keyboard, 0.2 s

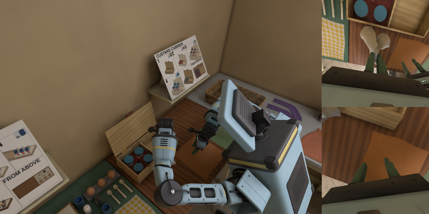R 210 1029 798, -31 95 6, 17 0 99, 51. L 23 900 683, 0 100 1, 66 0 75, 9. Base. Camera 1141, 0 65 76, 100 0 0

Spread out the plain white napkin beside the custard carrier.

L> x9
